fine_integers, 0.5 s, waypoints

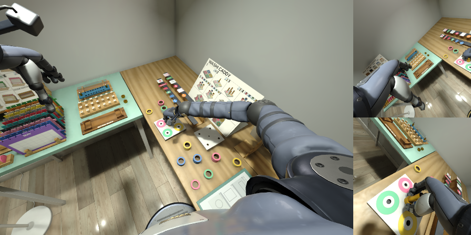R 599 -154 42, 0 0 -100, 88 48 0, 16, tips 15 29 124, 24 61 126, 6 59 125, -10 41 57, -21 41 52. L 474 173 496, 0 0 -100, -100 0 0, 96, tips 15 12 123, 21 -106 124, 4 -106 125, -13 -107 122, -28 -104 102. Base. Head -20 52. Camera 121 -26 729, 58 -21 -79, -34 -94 0
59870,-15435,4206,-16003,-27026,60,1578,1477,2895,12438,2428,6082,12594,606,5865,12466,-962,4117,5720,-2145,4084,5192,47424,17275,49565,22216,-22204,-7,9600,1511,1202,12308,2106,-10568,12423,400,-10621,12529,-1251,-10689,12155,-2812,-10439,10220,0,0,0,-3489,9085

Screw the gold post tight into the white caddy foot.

60031,-15411,4174,-25505,-18363,80,36,1747,4940,11777,2224,4967,12187,599,5216,12203,-1023,4268,5583,-2144,4181,5102,47419,17286,49561,22219,-22205,-1,9600,1511,1202,12308,2106,-10568,12423,400,-10621,12529,-1251,-10689,12155,-2812,-10439,10220,3,-1,1,-3467,9079
